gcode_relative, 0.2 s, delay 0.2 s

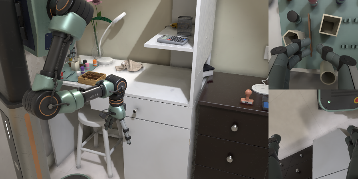R 204 -259 763, 0 0 -100, 0 100 0, 126, tips 0 -75 146, 12 74 147, -12 74 147. L 456 606 847, 22 -18 -96, -88 -45 -12, 9, tips 0 14 145, 12 -13 147, -12 -12 147. Base. Camera -393 -1102 1462, 57 70 -43, 77 -64 -2

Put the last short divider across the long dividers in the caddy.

T2 G91 G1 X-0.2 Y3.6 Z-7.5 A-0.5 B-0.1 C0.9 S8.9
